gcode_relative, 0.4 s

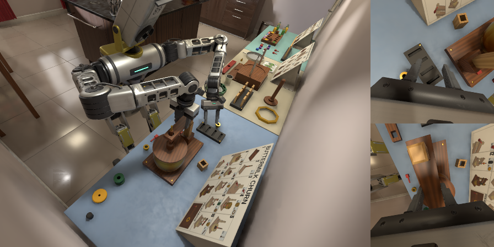R 413 -5 1009, 0 0 -100, 98 22 1, 41. L 431 213 884, 43 -28 -86, -54 -84 0, 52. Base. Camera 749 -394 1581, -42 52 -74, 68 72 12

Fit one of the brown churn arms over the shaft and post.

T1 G91 G1 X-0.1 Y0.5 Z-40.4 A0.0 B0.0 C0.0 S31.5
